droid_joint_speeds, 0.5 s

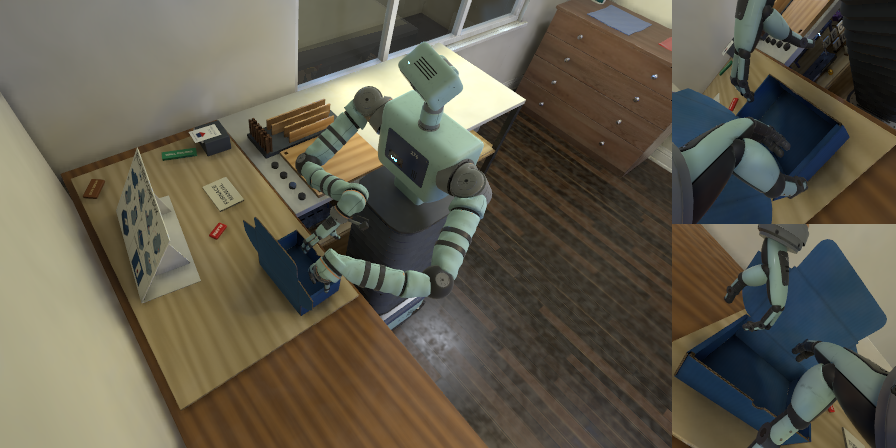R joints 58 15 -58 112 68 -143 135, 434 27 954, 11 -1 -99, 99 -8 11, 81, tips 12 -27 94, 18 106 93, 4 103 95. L joints 63 43 -50 84 114 -96 -15, 514 137 938, 0 24 -97, -1 97 24, 40, tips 13 -13 105, 18 -66 105, 4 -65 105. Torso joints 278. Base. Camera 920 601 2050, -42 -45 -79, -80 59 9

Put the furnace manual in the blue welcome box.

[-0.05, 0.19, 0.03, 0.11, -0.05, 0.16, -0.14, 0.00, 0.003, 0.000, 0.001, 0.000, -0.003, 0.002, 0.000, -0.002, 0.003, -0.15, 0.19, 0.08, 0.19, -0.09, 0.16, 0.13, 0.50, 0.000, 0.000, 0.000, 0.000, 0.000, 0.000, 0.000, 0.000, 0.000, 0.000, 0.000, 0.000, 0.000]
